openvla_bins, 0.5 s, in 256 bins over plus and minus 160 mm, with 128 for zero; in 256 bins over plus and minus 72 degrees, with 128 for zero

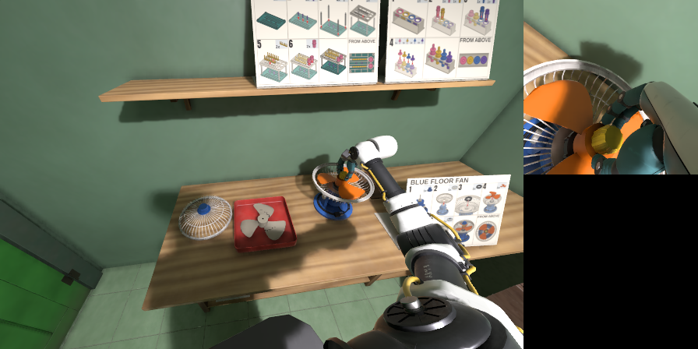R 364 0 775, 2 78 63, -14 -62 77, 36, tips 15 21 124, 24 72 125, 7 72 125, -10 41 66, -21 39 59. Base. Camera 704, 0 -77 -63

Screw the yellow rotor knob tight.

128 127 129 128 83 91 69 128 132 128 128 124 128 128 124 128 128 127 128 128 128 128 128 128 128
